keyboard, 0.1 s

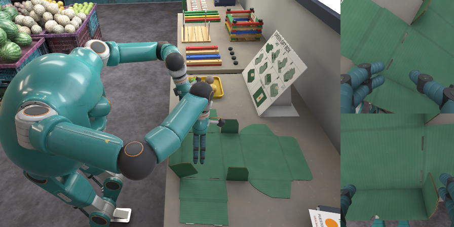R 78 671 645, 0 100 4, -7 4 -100, 126, tips 0 -73 145, 12 71 147, -12 71 146. L 66 667 837, 29 95 -10, 38 -21 -90, 37, tips 0 27 145, 12 -27 146, -12 -27 146. Base. Camera 790, -2 63 78, 100 4 0

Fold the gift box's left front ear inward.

R> d3 f13 w6 L> a11 r1 w8 k2 q4 j1 z3
